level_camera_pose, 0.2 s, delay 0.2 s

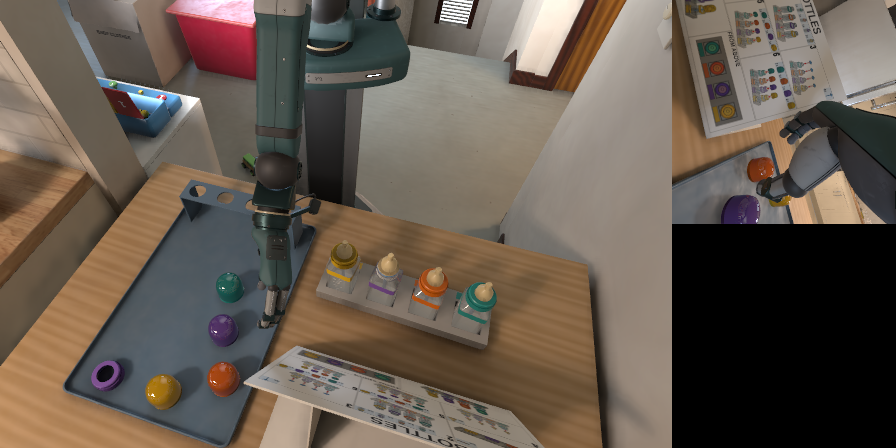R -115 663 323, -33 91 -26, 24 -18 -95, 66, tips 15 6 124, 22 87 125, 4 88 125. Base. Camera 812, 1 80 60, 100 -2 0
R471666331467591474524482405066t500500500i500500500m500500500 B500500500

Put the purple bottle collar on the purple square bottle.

R446671324451582471528483405067
